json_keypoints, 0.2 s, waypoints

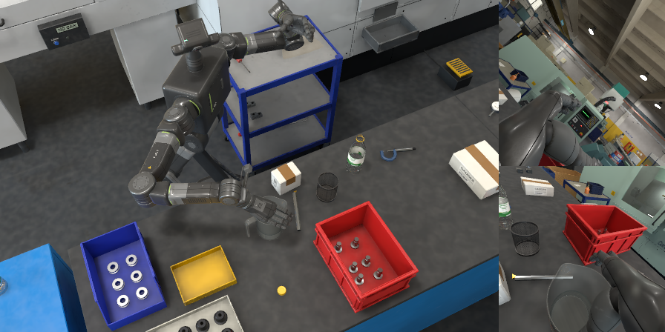R 443 -411 137, 2 35 -94, 100 -6 0, 96, tips 15 -37 106, 21 130 107, 4 131 108, -12 131 105, -31 125 84. L 358 90 524, 7 -99 9, -96 -9 -25, 96, tips 15 12 123, 21 -106 124, 4 -106 125, -13 -107 122, -28 -104 102. Camera 752 -1236 1641, -24 53 -81, 93 36 -5
{"right": {"points": [439.6, -452.8, 249.6, 384.6, -407.4, 137.0, 500.4, -414.8, 137.3], "thumb": [15.2, -36.5, 106.1], "index": [21.2, 129.9, 107.0], "middle": [3.9, 130.7, 107.7], "ring": [-12.2, 130.8, 104.7], "little": [-30.6, 124.7, 83.8]}, "left": {"points": [349.6, 209.1, 513.1, 302.4, 84.6, 509.5, 414.0, 95.4, 539.1], "thumb": [15.0, 12.0, 123.1], "index": [21.1, -105.6, 124.2], "middle": [4.0, -106.2, 125.3], "ring": [-12.6, -106.9, 121.5], "little": [-28.1, -104.4, 102.2]}}

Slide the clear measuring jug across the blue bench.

{"right": {"points": [439.2, -451.6, 245.5, 384.4, -406.1, 132.8, 500.1, -413.5, 133.2], "thumb": [15.2, -36.6, 106.0], "index": [21.1, 130.0, 106.9], "middle": [3.9, 130.7, 107.6], "ring": [-12.3, 130.3, 105.2], "little": [-30.1, 124.8, 83.8]}, "left": {"points": [349.5, 208.9, 513.0, 302.3, 84.3, 509.5, 413.9, 95.2, 539.1]}}
